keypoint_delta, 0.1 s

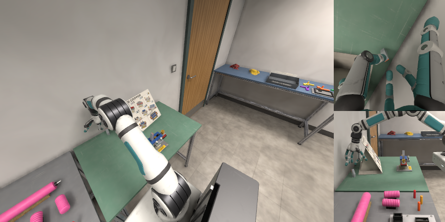R -515 646 616, -15 98 13, -30 -17 94, 36, tips 0 -26 146, 105 -34 136, 15 21 147, -15 21 146, -113 -36 129. Base. Camera 771, 0 63 78, 100 0 0

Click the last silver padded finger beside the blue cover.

R496516515515499491516508484t500500500i504498497m500500500r500500500l500500501
